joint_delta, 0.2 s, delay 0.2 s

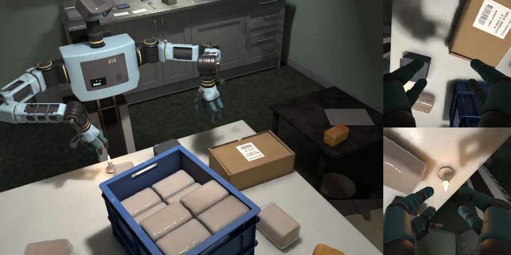R joints 86 59 -93 126 99 -76 -147, 344 -130 159, -17 26 -95, -85 -52 1, 38, tips 18 -27 131, 19 27 131, -19 27 131, -19 -27 131. L joints 86 57 -70 91 87 -107 -130, 505 317 273, 1 0 -100, 95 30 1, 70, tips 19 43 131, 19 -43 131, -19 -43 131, -19 43 131. Torso joints 722. Base. Camera 1618 -231 1064, -76 32 -57, 42 91 -6

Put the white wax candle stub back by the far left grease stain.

R417454420447384605491502t500499500i500501500m500501500r500499500 L501500500500500498500501t500499500i500500500m500500500r500500500 T499
